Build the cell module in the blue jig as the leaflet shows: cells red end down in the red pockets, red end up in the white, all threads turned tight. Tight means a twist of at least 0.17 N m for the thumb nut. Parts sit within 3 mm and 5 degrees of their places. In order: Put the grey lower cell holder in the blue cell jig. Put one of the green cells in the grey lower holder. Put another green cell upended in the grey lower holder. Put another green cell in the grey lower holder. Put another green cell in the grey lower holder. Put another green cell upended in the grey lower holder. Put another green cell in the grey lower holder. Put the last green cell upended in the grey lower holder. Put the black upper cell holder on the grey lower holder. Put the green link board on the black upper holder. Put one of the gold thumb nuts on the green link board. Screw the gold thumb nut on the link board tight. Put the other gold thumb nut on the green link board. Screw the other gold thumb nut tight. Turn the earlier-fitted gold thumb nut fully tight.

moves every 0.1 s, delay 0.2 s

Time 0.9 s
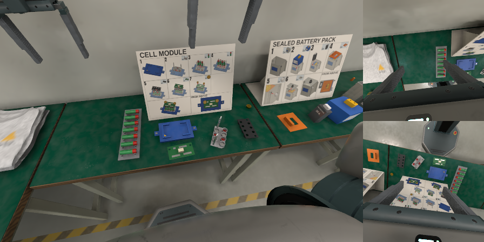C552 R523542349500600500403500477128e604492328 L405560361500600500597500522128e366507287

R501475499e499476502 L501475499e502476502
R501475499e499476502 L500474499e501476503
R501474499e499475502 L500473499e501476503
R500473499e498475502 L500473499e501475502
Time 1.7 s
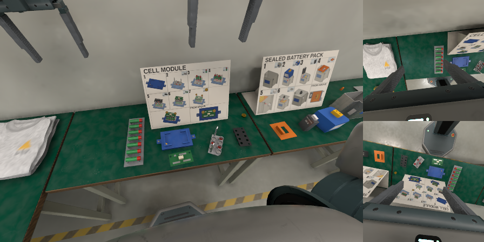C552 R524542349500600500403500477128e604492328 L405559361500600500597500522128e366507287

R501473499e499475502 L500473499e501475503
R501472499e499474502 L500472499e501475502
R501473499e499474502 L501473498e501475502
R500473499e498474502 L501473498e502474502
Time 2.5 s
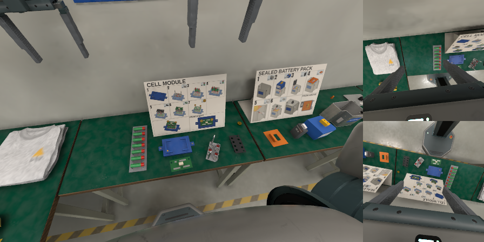C552 R524542349500600500403500477128e604491328 L405560361500600500597500522128e366506287

R501485498e500483502 L501486499e500484503
R501492499 L500492499e501491502
hold
hold
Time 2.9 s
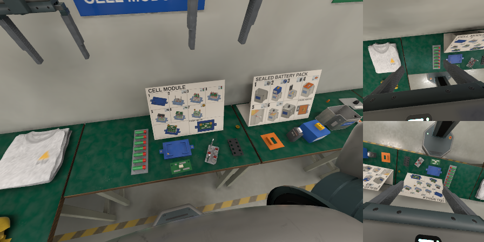C552 R523543349500600500403500477128e605492329 L405560361500600500597500522128e366507287

hold
L501498498
hold
hold
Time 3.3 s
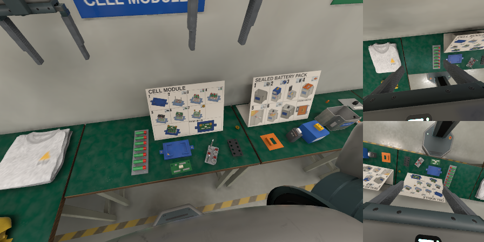C552 R524544349500600500403500477128e605493328 L405561361500600500597500522128e366508286

B498506504
B494519513
R497498497 B488533522
B484544529
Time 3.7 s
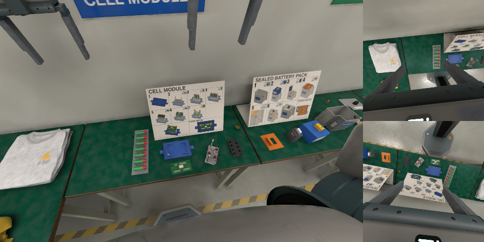C553 R523544349500600500403500477128e604492328 L405561361500600500597500522128e365508286

B482551534
B481552536
B482547533
B486538526
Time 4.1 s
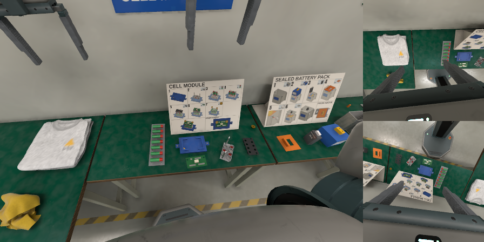C553 R522543348500600499403500477128e598492327 L404561360499600499597501522128e360508281

B492525517
B497510508
hold
hold
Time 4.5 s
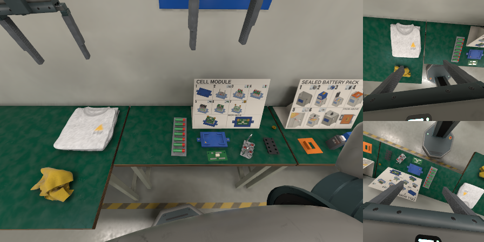C552 R524543349501600500403501477128e606493330 L406561361501600500597499522128e367508287

hold
hold
hold
hold
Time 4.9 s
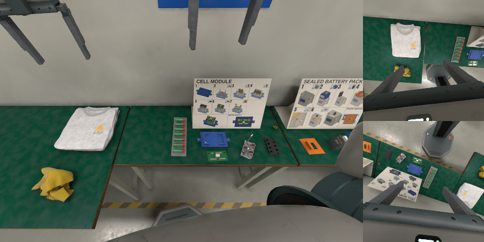C553 R524544349500600499403500478128e603493328 L405561361500600499597501522128e364508286

hold
hold
hold
hold
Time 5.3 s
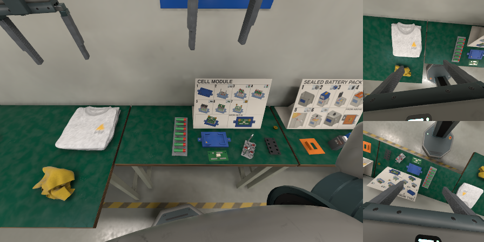C552 R524543349500600500403500477128e605492329 L405561361500600500597500522128e366508287

hold
R508509497500502500460
R518521496500505500460
R531538496500508500460
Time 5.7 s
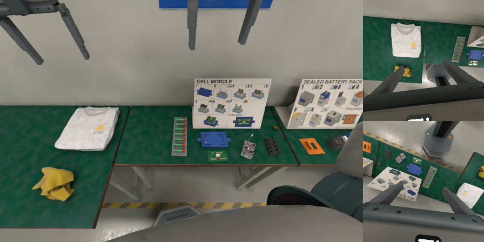C553 R524543349500600500403500477128e604492328 L405561361500600500597500522128e365508286

R540550496500510500484e539530493
R545558495500511500500e543535490
R545560494500511500500e543538488
R544561493500511500500e541541487
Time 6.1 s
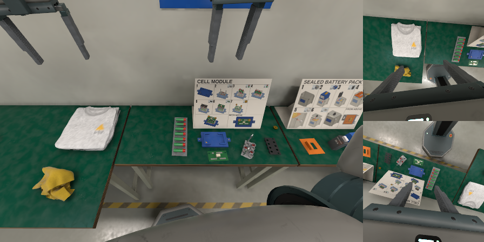C552 R531552349500600500401500484072e615500327 L405561361500600500597500522128e366508287

R542562493500511500500e539542485
R541563493500511500500e537542483
R540564494500512500500e534543482
R540564494500512500500e531542480
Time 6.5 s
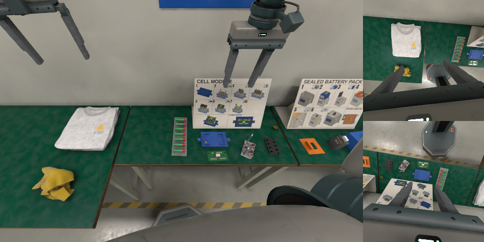C552 R548577347500600500400500500072e630514322 L405561361500600500597500522128e365508286

R540564495500512500500e530541477
R539564495501511500500e526539476
R539564494501511499500e524536475
R537565494501511499500
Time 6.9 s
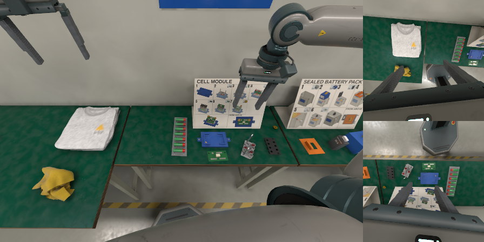C552 R561598346500600499401500513072e642529314 L405561361500600500597500522128e365508286

R537565494500512500500
R536565495500512500500
R536565495501512500500
R534564495501511499500
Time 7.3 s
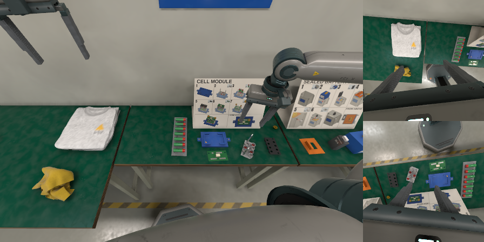C552 R575622344500600500404500526072e650542305 L405561361500600500597500522128e365508287

R532560495501510500500
R527550496501508500500
R521538497501507500500
R512522498
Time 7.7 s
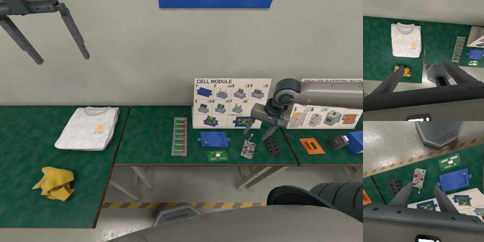C552 R589648343500600499409500541072e654550298 L405561361500600500597500522128e365508287

R505509498
hold
hold
hold
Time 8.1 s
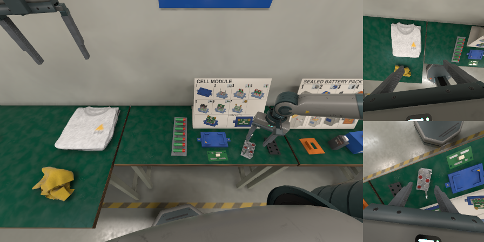C552 R595659342500600500412500547072e655553296 L405561361500600500597500522128e365508287

hold
R499498499
R499497498
hold
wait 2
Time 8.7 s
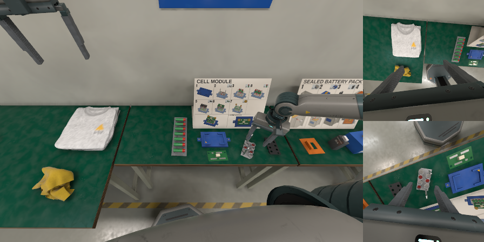C552 R595659342500600500412500547072e655553296 L405561361500600500597500522128e365508287

R498514500
R498530500
R498546500e487516523
R499552500e487521522
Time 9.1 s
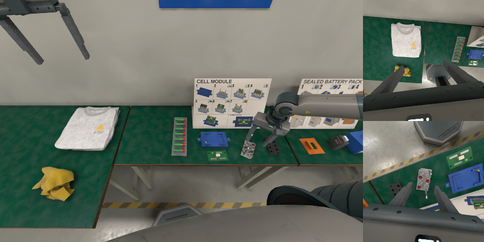C552 R594659342500600500412500547072e655553296 L405561361500600500597500522128e365508287

R499547499
R500536499
R500520499
hold
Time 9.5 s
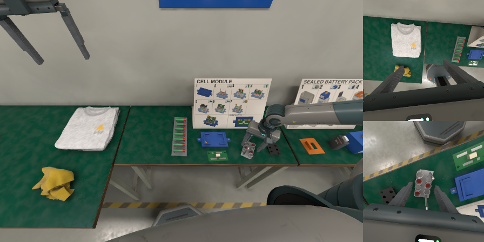C552 R594677342500600499412500547072e651559304 L405561361500600500597500522128e365508287

hold
hold
hold
R499499499500500500460
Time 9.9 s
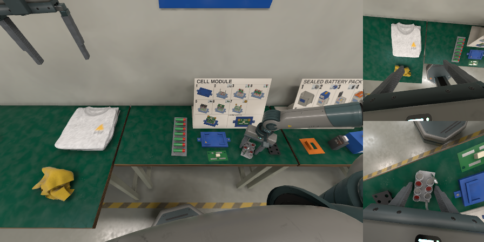C552 R594682343500600500412500547072e650561306 L405561361500600500597500522128e365508287

R499499499500500500460
R499499499500500500460
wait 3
R500498499501500500460
R500498499501500500490
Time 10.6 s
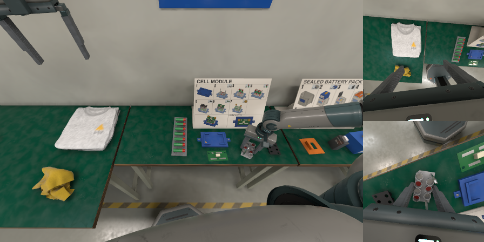C552 R594683343500600500412500547060e650561306 L405561361500600500597500522128e365508287

R500499499500500500490
R499499499500500500490
hold
hold
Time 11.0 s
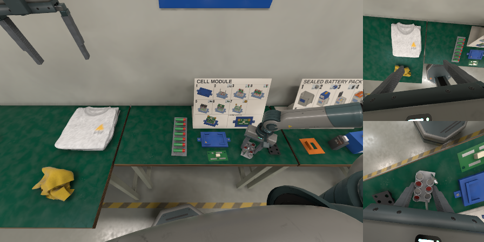C552 R594682342500600500412500547057e650561305 L405561361500600500597500522128e365508287

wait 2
R496486500500503500500
R489474503501507500500
R471467509502519501500
R452469514502531503500
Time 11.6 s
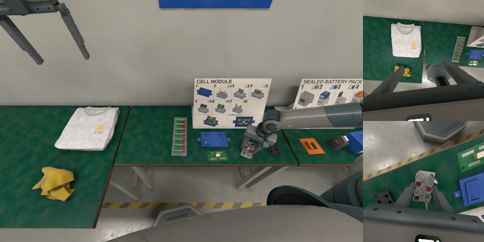C552 R594682342500600500412500547057e650561305 L405561361500600500597500522128e365508287

R438475520503540504500e475501538
R433481522503544504500
R430488523503545504500
R431494522503544505500
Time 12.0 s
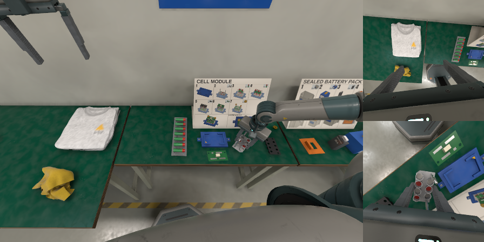C552 R582672347498600503427497569057e646560311 L405561361500600500597500522128e365508287

R437503520504540504500
R448510516504534504500
R466516510503522503500 L500499498
R485518504e482512512
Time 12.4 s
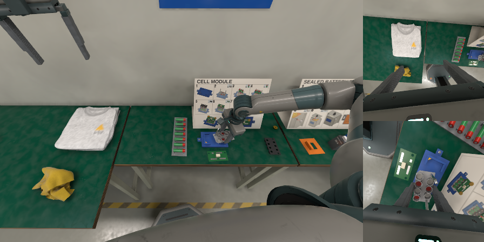C553 R556669355496600508480491598057e632565327 L405561361500600500597500522128e366508286

R496513500e492506505
R500506499500501500500
hold
hold
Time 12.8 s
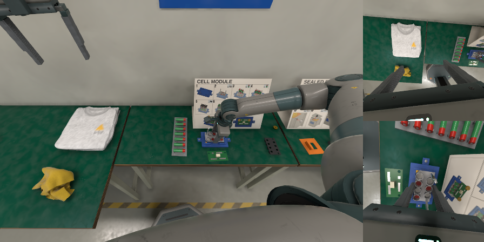C553 R547675358496599512499488599056e625571332 L405561361500600500597500522128e366508286

R500499499
hold
hold
R501499499
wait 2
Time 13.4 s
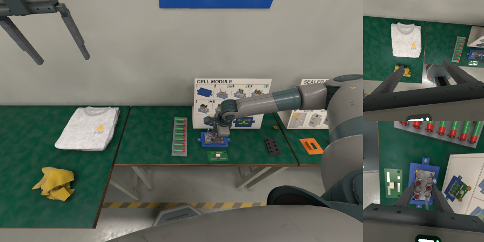C552 R547675358496599511500489599056e624571333 L405561361500600500597500522128e365508286

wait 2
R500497499
R500495499
R500492499
R500492499
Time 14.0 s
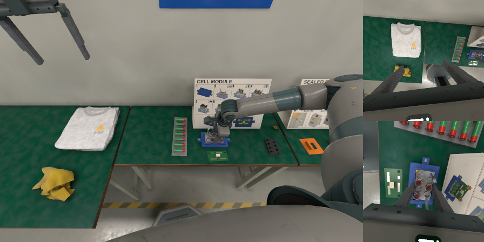C552 R547675358496599511500489599056e624571333 L405561361500600500597500522128e365508286

R500494499500500499500
R500498499
R500501498
R501503498500500499500
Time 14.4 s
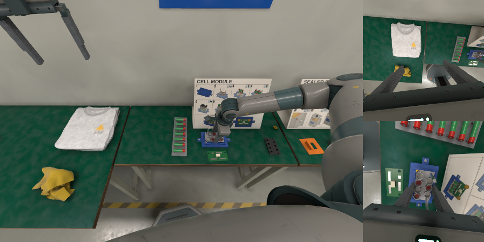C552 R547673358496599511500489599056e625570333 L405561361500600500597500522128e365508286

R502504498
R503504499
R502503498500500499500
R501502497500500498500
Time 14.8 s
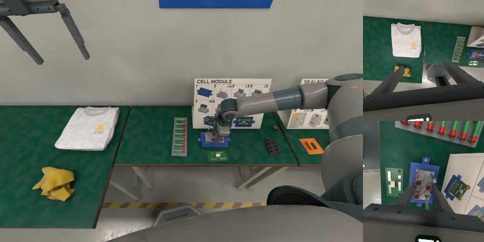C552 R548674358498599511499489599056e624571333 L405561361500600500597500522128e365508286

R501501497499500497500
R500502498497500498500
R500502499495500498500
R500503499494500499500
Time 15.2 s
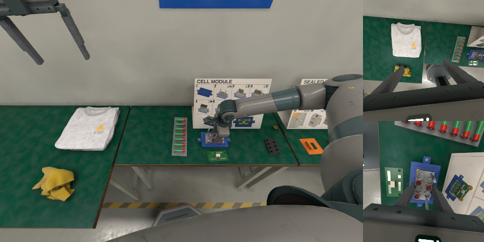C552 R548676357499599511499489599056e624571333 L405561361500600500597500522128e366508286

R500503500494500499500
R500502500495500499500
hold
R500501500499500500500
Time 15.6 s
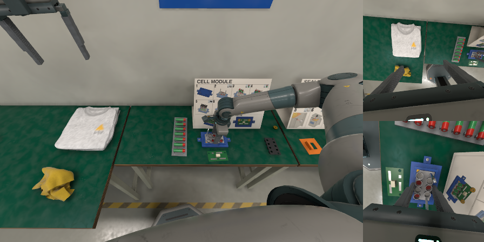C553 R548677357501600504499496600056e621571335 L405561361500600500597500522128e365508286

hold
hold
hold
R500499499500500500500
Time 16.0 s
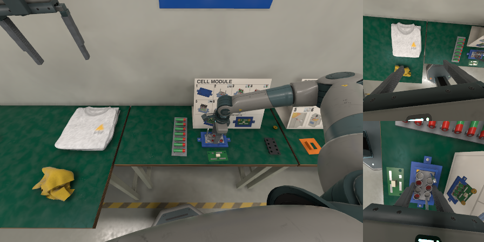C552 R548677358501600500499500600056e620571336 L405561361500600500597500522128e365508286

hold
hold
hold
R500499499500500500516
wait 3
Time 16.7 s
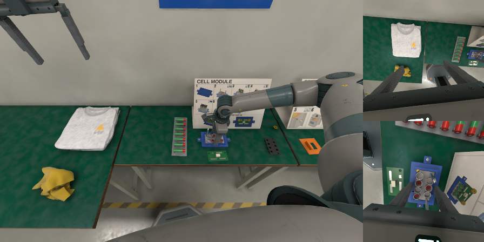C552 R548677358501600500499500600071e620571336 L405561361500600500597500522128e365508286

R500497499
R500488499501500500500
R500481499
R500483499
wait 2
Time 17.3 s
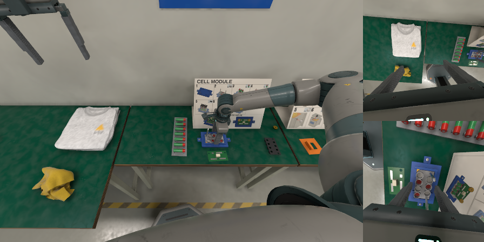C553 R548675358501600500499500600072e621570335 L405561361500600500597500522128e365508286

hold
R500498499500501500460
R498489497499505500460
R495481493497511501460
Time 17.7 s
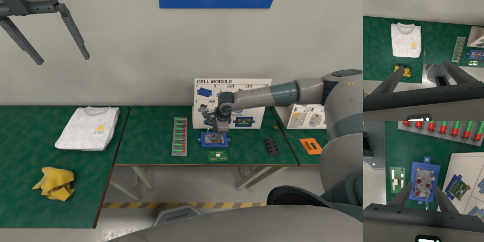C552 R548672358501600500499500600072e621569335 L405561361500600500597500522128e365508286

R489482486493522502488
R484489478489533503500
R481494474487541503500e496505502
R479496474486544503500
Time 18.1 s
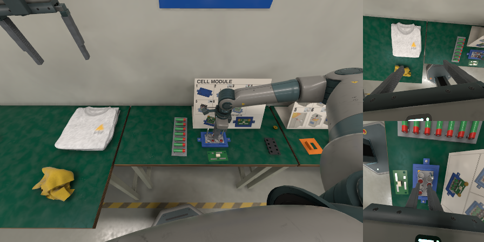C552 R546667356500600497512503599024e622567335 L405561361500600500597500522128e365508286

R478496475486545503500
R477496476486545504500
R476496479486545504500
R475497482486545504500
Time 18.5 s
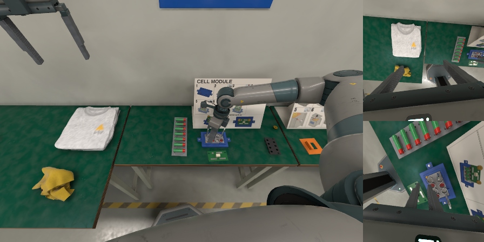C552 R539666347491598482560520578024e622570335 L405561361500600500597500522128e366508286

R473498487486545504500e503508495
R471500493487545504500e502510495
R469501498487544504500e500512496
R468501501486544504500e499514496
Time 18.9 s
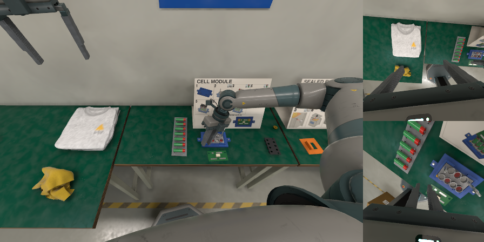C552 R530665341474593476590533530024e624573332 L405561361500600500597500522128e365508286

R468502502486545504500e498514497
R468503502487545504500
R469504499487545504500
R471505497487545504500
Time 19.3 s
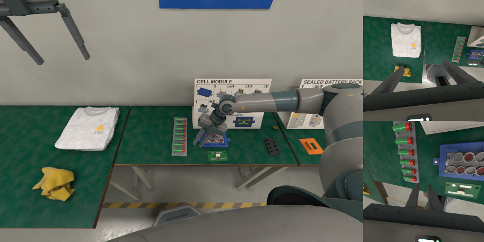C552 R519666341458588479589536473024e624578331 L405561361500600500597500522128e365508286

R473506496487544504500
R474507494487542504500
R475507494487542504500
R477508494488541503500
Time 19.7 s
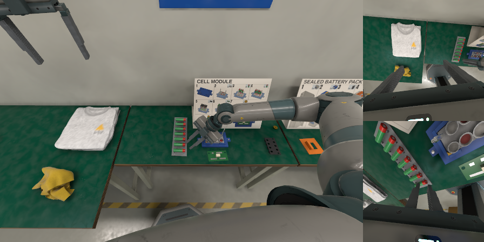C552 R509667341447584490564532430024e624585328 L405561361500600500597500522128e366508286

R481506494490534503500e490545479
R485504495493525503500e490550471
R491503497495518502500e491554463
R496502498497511501500e492542469
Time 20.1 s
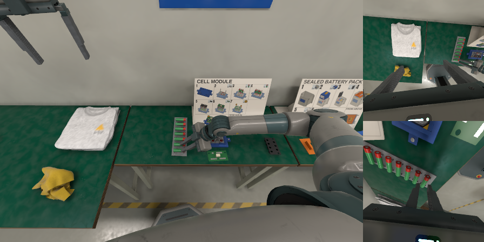C552 R500671338443582507515519403024e621599322 L405561361500600500597500522128e366508287

R499501499e495522483
hold
hold
hold
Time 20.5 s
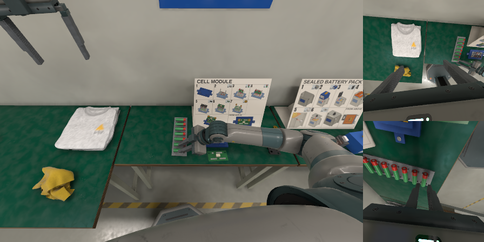C552 R498672338443581512498514401024e619614312 L405561361500600500597500522128e366508287

R500508500500501500500e497509494
R500516501e495516487
R500520501e494519485
R500517502e495515487
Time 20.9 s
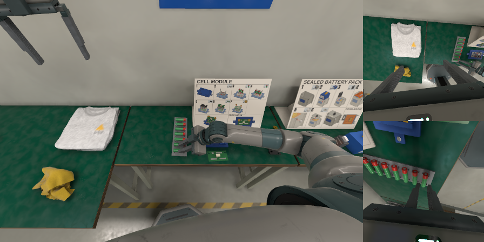C552 R498672338443581513498514401024e619615311 L405561361500600500597500522128e366508287

R501511501
hold
hold
R500499499
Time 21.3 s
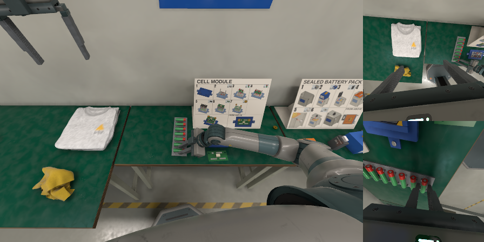C552 R498679339443581513497514401024e618621306 L405561361500600500597500522128e366508287

hold
R500499499500500500476
hold
hold
hold
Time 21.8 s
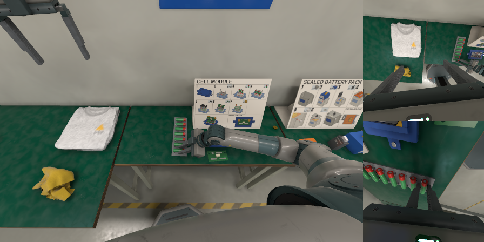C552 R498679339443581513497514401017e618621306 L405561361500600500597500522128e366508287

hold
hold
R501486500502498500500e500503496
R503474501506495500500e501506492
R510467505515486499500e509498492
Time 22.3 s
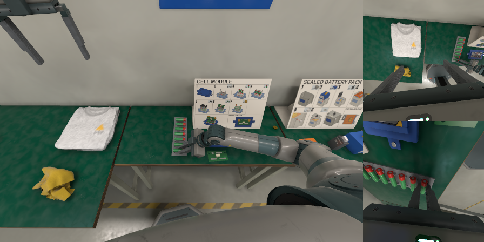C552 R498679339443581513497514401017e618621306 L405561361500600500597500522128e366508287

R516469509524477498500
R521472512530470497500
R523475513532468497500
R523477513532467497500
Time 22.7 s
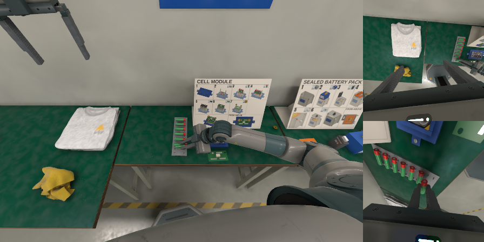C552 R502669342441579518517533407017e621620304 L405561361500600500597500522128e366508287

R522478512532467497500e532458503
R522477511533467498500e530456502
R522477511533467498500e529455501
R522477511533467497500e526455501
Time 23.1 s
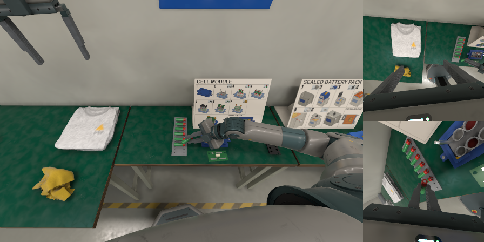C552 R509661346436573523551563441017e632607305 L405561361500600500597500522128e365508287

R522478511533467497500
R520480510530470497500
R519482508527473498500
R516483507525476498500
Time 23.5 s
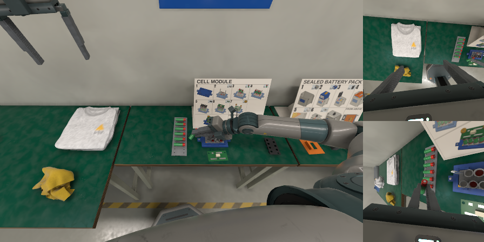C552 R516654350429566524565575488017e642590305 L405561361500600500597500522128e365508287

R515485506523478498500
R514487506521479498500
R513488505520480498500
R513490505520480498500
